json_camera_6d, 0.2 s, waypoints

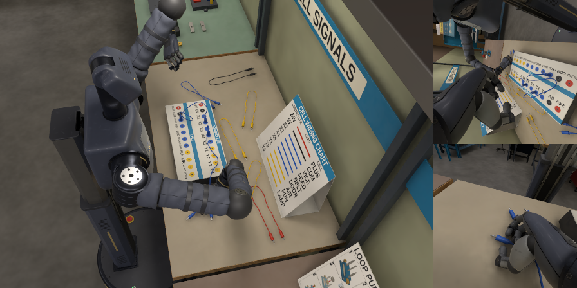R -22 286 1536, 4 90 43, -99 9 -8, 13, tips 18 27 106, 17 67 108, 7 43 74, -10 40 66, -21 39 60. L -155 -335 1644, 54 62 56, 22 -75 62, 14, tips 18 -27 106, 17 -67 108, 7 -44 74, -10 -41 66, -21 -39 59. Base. Camera 1385, 1 -61 -79
{"right": {"position": [-0.022, 0.286, 1.536], "rotation": [0.113, 0.421, -0.900, -0.993, 0.089, -0.083], "gripper": 0.013, "thumb": [0.018, 0.027, 0.106], "index": [0.017, 0.067, 0.108], "middle": [0.007, 0.043, 0.074], "ring": [-0.010, 0.040, 0.066], "little": [-0.021, 0.039, 0.060]}, "left": {"position": [-0.155, -0.335, 1.644], "rotation": [-0.813, 0.213, 0.542, 0.218, -0.752, 0.622], "gripper": 0.014, "thumb": [0.018, -0.027, 0.106], "index": [0.017, -0.067, 0.108], "middle": [0.007, -0.044, 0.074], "ring": [-0.010, -0.041, 0.066], "little": [-0.021, -0.039, 0.059]}, "base": [0.000, 0.000, 0.000]}

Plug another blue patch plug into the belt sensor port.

{"right": {"position": [-0.021, 0.288, 1.538], "rotation": [0.113, 0.423, -0.899, -0.993, 0.088, -0.083], "gripper": 0.013, "thumb": [0.017, 0.027, 0.107], "index": [0.017, 0.067, 0.108], "middle": [0.006, 0.044, 0.074], "ring": [-0.010, 0.040, 0.066], "little": [-0.021, 0.039, 0.059]}, "left": {"position": [-0.155, -0.335, 1.644], "rotation": [-0.813, 0.213, 0.542, 0.218, -0.752, 0.622], "gripper": 0.014, "thumb": [0.018, -0.026, 0.107], "index": [0.017, -0.067, 0.108], "middle": [0.007, -0.043, 0.074], "ring": [-0.010, -0.041, 0.066], "little": [-0.021, -0.040, 0.059]}, "base": [0.000, 0.000, 0.000]}
